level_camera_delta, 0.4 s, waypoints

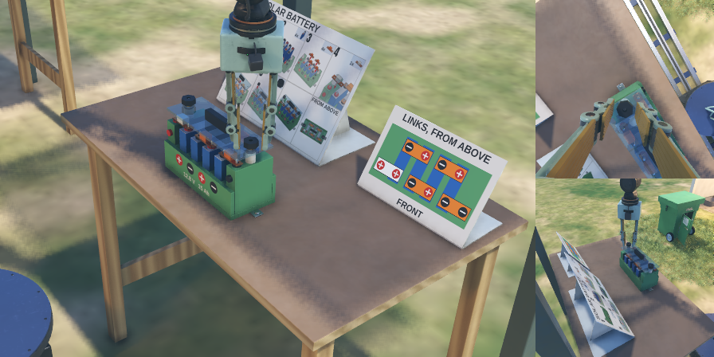R -9 804 1380, 1 100 1, -100 1 4, 44. Base. Camera 1787, 2 55 84, 100 -3 0

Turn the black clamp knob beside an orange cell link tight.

R500500500500425500460 B500500500
